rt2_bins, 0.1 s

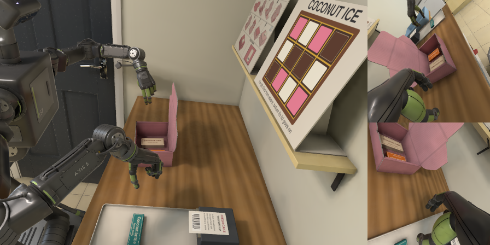R 459 -254 129, 13 -15 -98, 79 62 1, 58, tips 15 10 124, 24 83 125, 6 83 126, -10 40 66, -21 39 59. L 461 291 146, 20 5 -98, -23 97 0, 45, tips 15 -17 124, 23 -77 126, 7 -77 125, -10 -40 66, -21 -39 59. Base. Camera 445 -849 706, 16 84 -51, 99 -13 10

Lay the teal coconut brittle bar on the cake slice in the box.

0 125 116 125 128 129 104 101 128 128 128 128 128 128 128 128 128 128 128 128 128 128 128 128 128 128 128 128 128 136 128 128 128 128 128 128 128 128 128 128 128 128 128 128 128 128 128 128
